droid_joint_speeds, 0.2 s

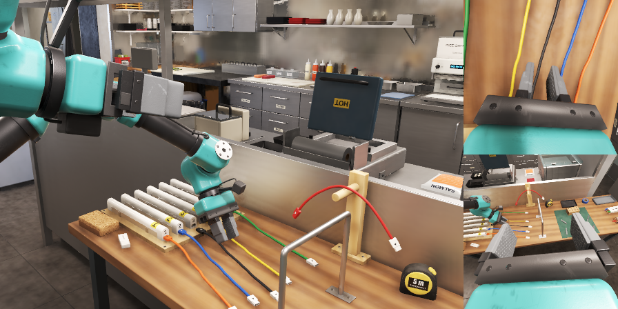R joints -32 -29 127 100 -40 59, 343 -243 1321, 96 -6 -26, -2 -99 15, 94. L joints -11 53 77 21 50 86, 707 40 903, -2 -59 -81, -100 4 -1, 25. Camera 103 -666 1404, 63 72 -30, 75 -66 1

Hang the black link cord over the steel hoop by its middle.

[-0.01, 0.00, 0.00, 0.00, -0.01, 0.00, 0.00, -0.21, 0.13, -0.12, 0.06, 0.10, -0.03, 0.74]
